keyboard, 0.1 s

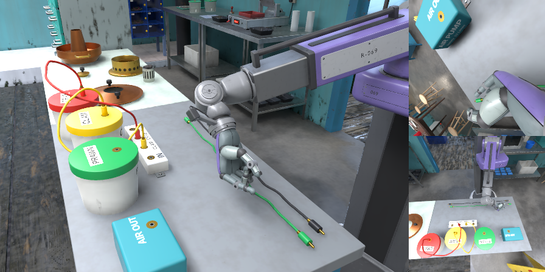R 103 406 563, 62 6 -78, -19 98 -8, 12, tips 15 26 122, 15 69 123, 7 36 87, -9 32 79, -18 32 70. Base. Camera 521, 0 47 88, 100 0 0

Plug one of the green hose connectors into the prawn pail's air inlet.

> d3 f1 s4 i2 e2 l3 x1
